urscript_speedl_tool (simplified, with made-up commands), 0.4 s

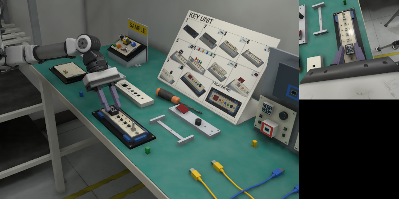R -111 557 936, 39 74 -55, -81 -1 -59, 31. Base. Camera 602, 1 49 87, 100 -2 0

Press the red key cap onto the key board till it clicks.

speedl(in_tool([-0.009, -0.065, -0.048, 0.32, -0.02, -0.36]), a=5)
rq_move(183)
set_base([0.000, 0.000, 0.000])
